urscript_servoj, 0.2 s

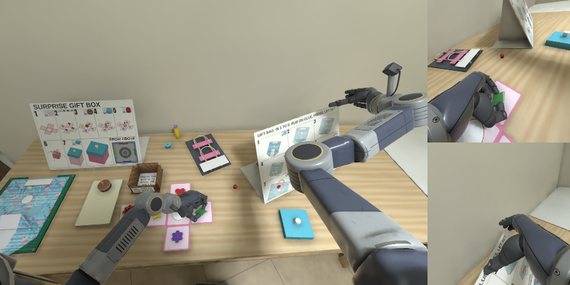R joints 1 73 68 64 -11 -67 4, 712 -425 1093, 62 54 -57, 65 -76 0, 96, tips 15 -12 123, 21 106 124, 4 106 125, -13 107 122, -28 104 102. L joints -98 -22 74 90 53 -50 -9, 409 65 760, -20 -39 -90, -89 45 0, 11, tips 18 -28 107, 17 -64 109, 6 -45 63, -10 -43 56, -22 -42 51. Torso joints 609. Base. Camera 114 4 1471, 69 4 -73, 5 -100 0
servoj([0.0107, 1.2756, 1.1933, 1.1212, -0.1861, -1.1760, 0.0631]) # right
rq_move(0) # right
set_thumb([0.015, -0.012, 0.123]) # right
set_index([0.021, 0.106, 0.124]) # right
set_middle([0.004, 0.106, 0.125]) # right
set_ring([-0.013, 0.107, 0.122]) # right
set_little([-0.028, 0.104, 0.102]) # right
servoj([-1.7052, -0.3895, 1.2967, 1.5642, 0.9302, -0.8653, -0.1641]) # left
rq_move(226) # left
set_thumb([0.018, -0.028, 0.107]) # left
set_index([0.017, -0.064, 0.109]) # left
set_middle([0.006, -0.045, 0.063]) # left
set_ring([-0.010, -0.043, 0.056]) # left
set_little([-0.022, -0.042, 0.051]) # left
set_torso([0.609])
set_base([0.000, 0.000, 0.0000])

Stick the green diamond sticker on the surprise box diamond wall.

servoj([-1.6990, -0.3738, 1.3037, 1.5589, 0.9212, -0.8737, -0.1761]) # left
rq_move(255) # left
set_thumb([0.017, -0.031, 0.105]) # left
set_index([0.018, -0.058, 0.106]) # left
set_ring([-0.010, -0.044, 0.056]) # left
set_little([-0.021, -0.042, 0.050]) # left
set_base([0.000, 0.000, 0.0001])
